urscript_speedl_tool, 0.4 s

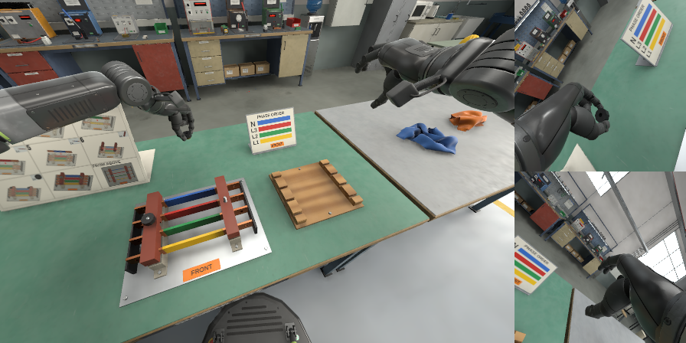R 267 160 427, 6 77 64, -29 -60 75, 79, tips 15 0 125, 24 94 125, 7 94 125, -10 40 66, -22 39 59. L -235 341 486, 0 100 1, -30 1 -95, 13, tips 15 -27 124, 16 -66 125, 7 -44 63, -10 -41 57, -22 -42 51. Base. Camera 481, 0 74 68, 100 0 0

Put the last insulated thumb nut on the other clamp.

speedl(in_tool([0.000, 0.000, 0.000, 0.00, 0.00, 0.00]), a=5) # right
rq_move(46) # right
set_thumb([0.000, 0.000, 0.000]) # right
set_index([0.000, 0.000, 0.000]) # right
set_middle([0.000, 0.000, 0.000]) # right
set_ring([0.000, 0.000, 0.000]) # right
set_little([0.000, 0.000, 0.000]) # right
speedl(in_tool([0.159, 0.119, 0.001, 0.02, 0.00, 0.67]), a=5) # left
rq_move(255) # left
set_thumb([0.000, 0.000, 0.000]) # left
set_index([0.000, 0.000, 0.000]) # left
set_middle([0.000, -0.002, -0.001]) # left
set_ring([0.001, -0.004, -0.002]) # left
set_little([0.000, 0.000, 0.000]) # left
set_base([0.000, 0.000, 0.000])
